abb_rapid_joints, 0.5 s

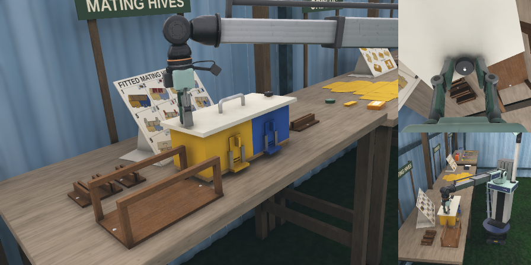R joints 5 96 284 284 0 -96 -7, 1068 -91 172, 0 0 -100, -3 100 0, 37. Torso joints 644. Camera 1206 748 408, -19 -93 -31, -97 23 -10
MoveAbsJ [5.1,96.5,283.9,283.9,0.0,-96.3,-6.7], vmax, fine, tool0;
g_MoveTo 36.6;
Set_torso [643.6];

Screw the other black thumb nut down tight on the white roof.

MoveAbsJ [5.1,96.5,283.7,283.7,0.1,-96.2,-55.7], vmax, fine, tool0;
g_MoveTo 0.0;
